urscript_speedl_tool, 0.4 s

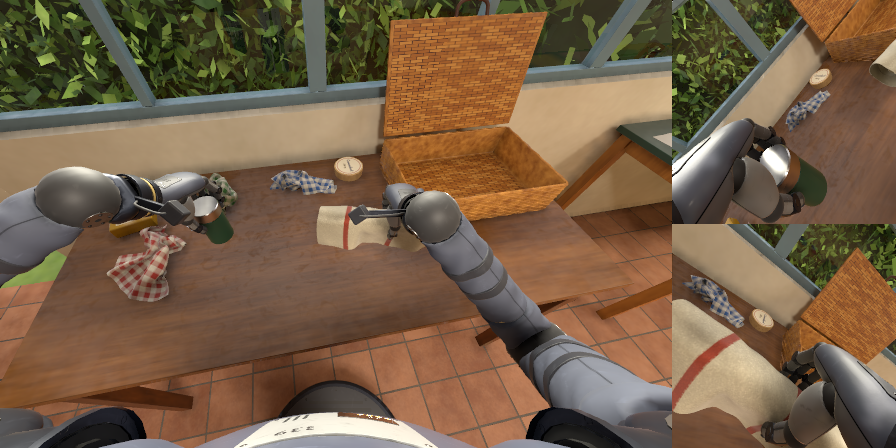R 122 452 368, 1 98 18, 0 -18 98, 53, tips 16 8 124, 21 76 126, 4 75 126, -13 72 121, -28 70 109. L -258 401 338, 4 99 14, -25 14 -96, 48, tips 15 -14 124, 21 -77 125, 4 -77 126, -13 -70 122, -27 -72 109. Base. Head 0 52. Camera 664, 0 79 62, 100 0 0

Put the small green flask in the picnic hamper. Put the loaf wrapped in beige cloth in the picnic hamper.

speedl(in_tool([0.000, 0.000, 0.000, 0.00, 0.00, 0.00]), a=5) # right
rq_move(153) # right
set_thumb([0.000, 0.000, 0.000]) # right
set_index([0.000, 0.000, 0.000]) # right
set_middle([0.000, 0.000, 0.000]) # right
set_ring([0.000, 0.000, 0.000]) # right
set_little([0.000, 0.000, 0.000]) # right
speedl(in_tool([0.000, 0.000, 0.000, 0.00, 0.00, 0.00]), a=5) # left
rq_move(167) # left
set_thumb([0.000, 0.000, 0.000]) # left
set_index([0.000, 0.000, 0.000]) # left
set_middle([0.000, 0.000, 0.000]) # left
set_ring([0.000, 0.000, 0.000]) # left
set_little([0.000, 0.000, 0.000]) # left
set_base([0.000, 0.000, -0.122])
set_head([0.00, 0.00])
